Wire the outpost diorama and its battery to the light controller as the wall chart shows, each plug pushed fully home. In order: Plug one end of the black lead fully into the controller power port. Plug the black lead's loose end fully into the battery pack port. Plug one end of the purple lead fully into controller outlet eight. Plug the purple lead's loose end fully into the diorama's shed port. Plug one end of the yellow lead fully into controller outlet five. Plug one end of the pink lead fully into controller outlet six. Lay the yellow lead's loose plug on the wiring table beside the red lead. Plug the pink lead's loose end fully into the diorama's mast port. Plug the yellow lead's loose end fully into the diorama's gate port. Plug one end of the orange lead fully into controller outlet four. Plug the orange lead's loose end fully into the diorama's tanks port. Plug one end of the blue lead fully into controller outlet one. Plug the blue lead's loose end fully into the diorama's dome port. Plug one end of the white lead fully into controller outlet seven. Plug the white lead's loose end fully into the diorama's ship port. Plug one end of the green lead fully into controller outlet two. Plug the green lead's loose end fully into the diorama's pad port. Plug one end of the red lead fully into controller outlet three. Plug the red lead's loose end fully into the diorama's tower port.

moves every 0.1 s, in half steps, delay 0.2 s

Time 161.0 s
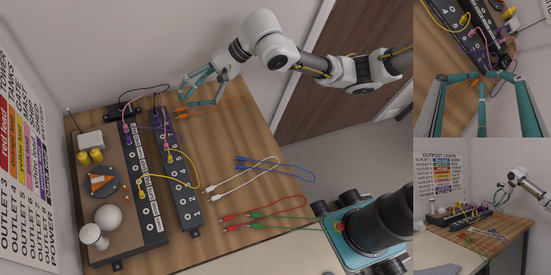C559 R497672390438578489446468578020t500483699i514508699m486508700e625653401

R503552498
R503524498
hold
R502500499500500500500
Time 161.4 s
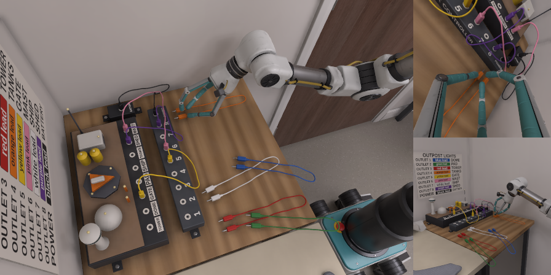C559 R497686390438578490448468580020t500483699i514508699m486508700e630656397

R502498499
hold
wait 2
R498506504
R493518507
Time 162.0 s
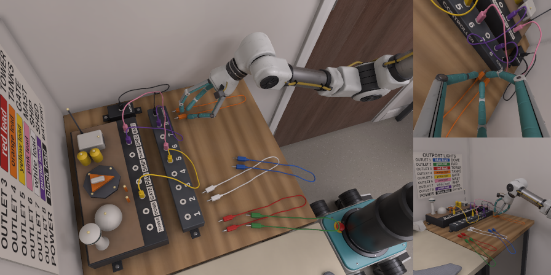C559 R497686390438578490448468580020t500483699i514508699m486508700e630656397

R489524505
R487524499
R489516495
R492508496
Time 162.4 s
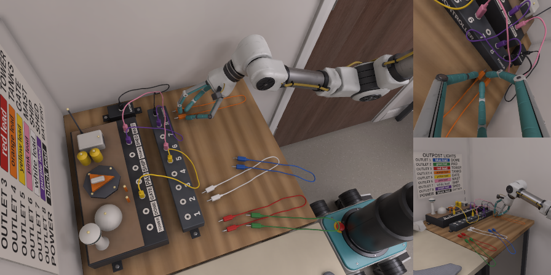C559 R496690391438578490448469580020t500483699i514508699m486508700e630656397

hold
hold
hold
Rt500504500i496498500m504498500
hold
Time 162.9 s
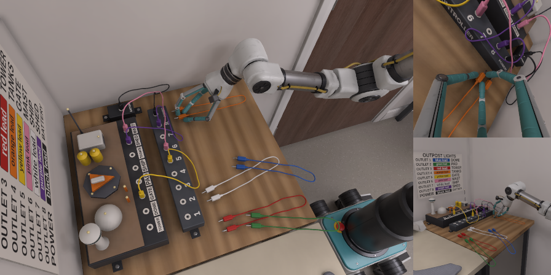C559 R494692391438578490448468580020t500484699i514508699m486508700e629656396

Ri496498500m504497500
Rt500499500i496497500m501499500
Ri496497500
Ri496497500
